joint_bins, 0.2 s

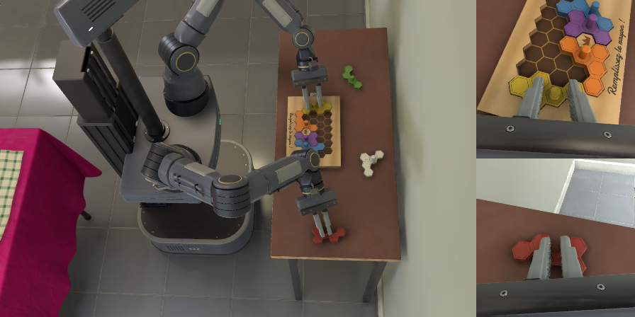R joints 22 50 33 100 74 -87 133, 539 -351 789, 27 -76 -59, -94 -33 -1, 11. L joints 34 45 43 102 -9 34 105, 502 82 795, 14 -68 -72, -98 -20 0, 30. Torso joints 379. Base. Camera 519 -868 2386, -14 42 -89, 99 7 -13

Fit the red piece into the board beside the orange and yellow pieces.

128 128 128 128 128 128 128 0 128 128 128 128 128 128 128 69 128 128 128 128
